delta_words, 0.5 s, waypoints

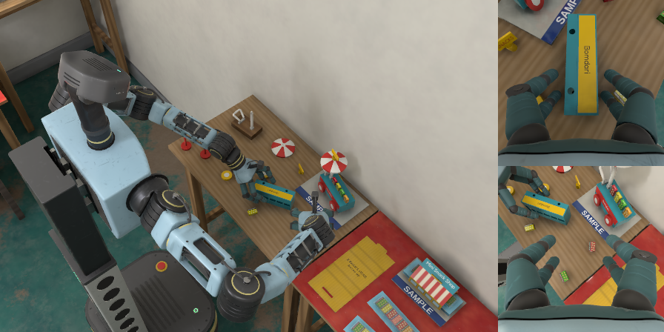R 160 1426 833, 1 76 65, 100 0 -2, 70, tips 19 -43 131, 19 43 131, -19 43 131, -19 -43 131. L 26 1542 1006, 59 77 -25, -38 0 -92, 64, tips 19 40 131, 19 -40 131, -19 -40 131, -19 40 131. Base. Camera 1578, -1 81 58, 100 2 0

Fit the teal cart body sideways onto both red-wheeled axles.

R right 0 tipaway 0t500500500i500500500m500500500r500500500 L down 1 tipaway 0 close 26t500486500i500513500m500513500r500487500 B500500500
